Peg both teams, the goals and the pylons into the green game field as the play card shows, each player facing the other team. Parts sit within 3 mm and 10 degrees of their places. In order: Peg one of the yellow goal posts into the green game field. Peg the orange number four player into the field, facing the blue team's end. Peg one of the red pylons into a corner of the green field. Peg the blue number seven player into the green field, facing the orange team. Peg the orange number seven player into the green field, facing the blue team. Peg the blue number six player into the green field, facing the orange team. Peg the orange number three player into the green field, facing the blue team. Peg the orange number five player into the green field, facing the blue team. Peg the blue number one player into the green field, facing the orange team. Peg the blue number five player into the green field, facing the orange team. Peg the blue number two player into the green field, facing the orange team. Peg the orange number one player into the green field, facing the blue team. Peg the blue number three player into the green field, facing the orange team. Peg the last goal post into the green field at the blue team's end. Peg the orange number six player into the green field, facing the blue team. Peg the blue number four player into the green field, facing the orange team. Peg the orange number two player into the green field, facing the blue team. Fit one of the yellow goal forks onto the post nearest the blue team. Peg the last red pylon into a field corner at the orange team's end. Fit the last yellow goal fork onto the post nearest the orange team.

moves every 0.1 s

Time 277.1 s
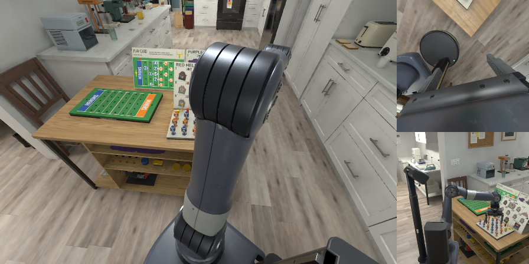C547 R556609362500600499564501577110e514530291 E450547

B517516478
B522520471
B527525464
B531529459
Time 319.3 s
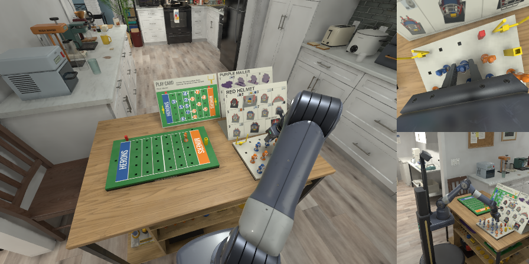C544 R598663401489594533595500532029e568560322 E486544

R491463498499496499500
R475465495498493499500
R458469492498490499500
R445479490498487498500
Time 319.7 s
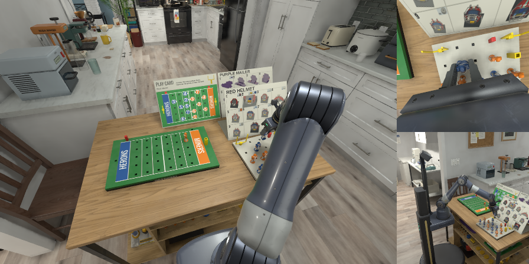C544 R585649398487595529590499543029e561551316 E486544

R439488489498485498500
R436495488498483499500
R437498488498483499500
R437500488498482499500
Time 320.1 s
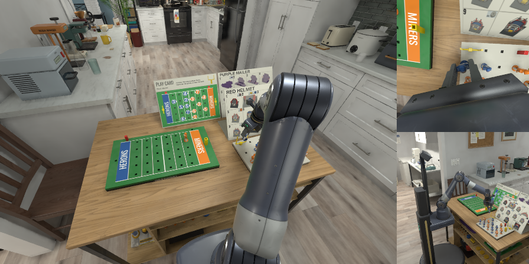C544 R558647393484596523576498564029e548545312 E486544

R437500488498482499500
R437500489498481500500
R437500488498480500500
R437500488498480501500
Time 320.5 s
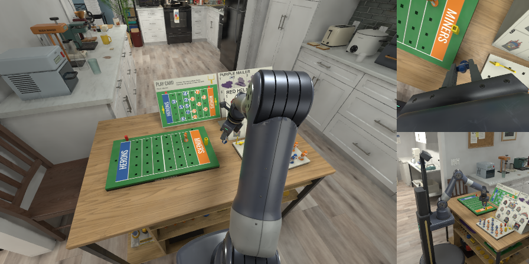C544 R531648388479597514555499584029e538542310 E486544

R437499488499480501500
R437499489499480501500
R437499489499480502500
R437500488499480503500
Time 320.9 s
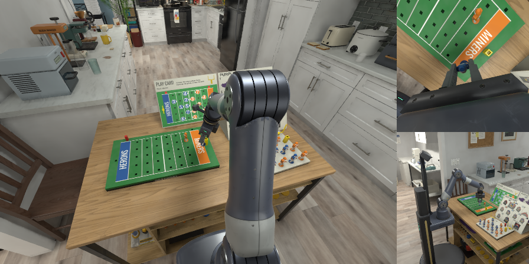C544 R503647383475597506527501596029e528542310 E486544

R437499488500481503500
R438499489500482503500
R438500489500483503500
R437503488500483503500
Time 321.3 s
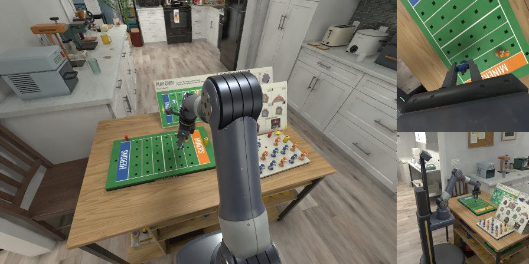C544 R476648379471596498501502600029e518544312 E486544

R438505489501484503500
R442513490501486504500
R449521491501488504500
R464527493501490503500
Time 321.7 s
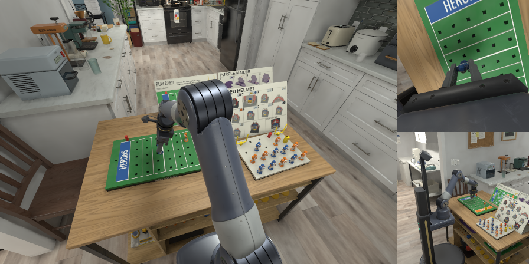C544 R455653375468595493482501598029e506550316 E486544

R480528496500493502500
R493522499
R499513500500499501500
R501505499
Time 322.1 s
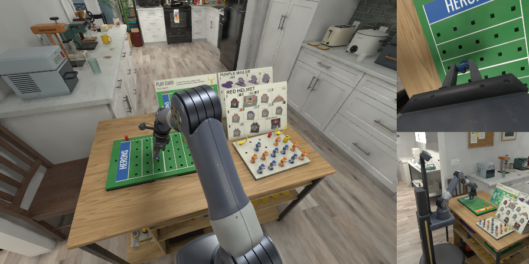C544 R449663373467594491475501597029e502555320 E486544

hold
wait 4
R502500500
hold
R502499499
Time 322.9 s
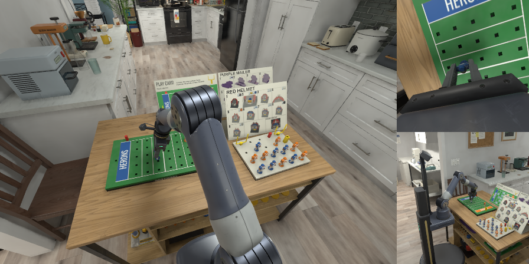C544 R449664374467594491476501597029e502556320 E486544

hold
hold
R500502500501500500500
R500505499
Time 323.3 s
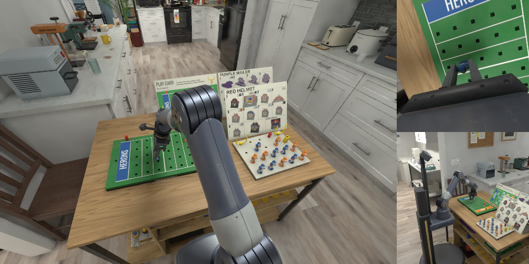C544 R449664374467594492476500597029e502556320 E486544

R501507499
R501507499
R501507500
R501506499
